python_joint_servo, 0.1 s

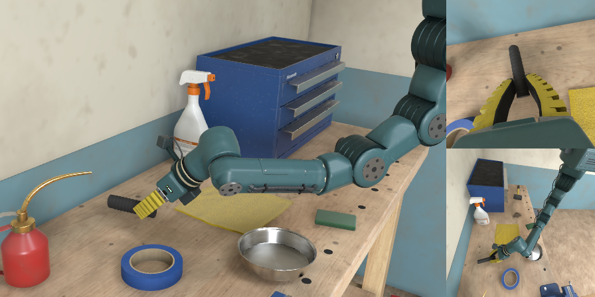R joints -51 9 38 50 -31 -65 -133, 483 344 863, 69 11 -72, 16 -99 0, 20. Torso joints 276. Base. Camera -126 1119 1386, 45 -82 -36, -86 -50 6
arm.servo_j([-0.892, 0.154, 0.665, 0.873, -0.544, -1.133, -2.317])
arm.gripper.move(0.020)
torso.move(0.276)
base.move(0.000, 0.000, 0.000)

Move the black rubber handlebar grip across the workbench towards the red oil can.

arm.servo_j([-0.892, 0.155, 0.660, 0.869, -0.547, -1.126, -2.312])
arm.gripper.move(0.016)
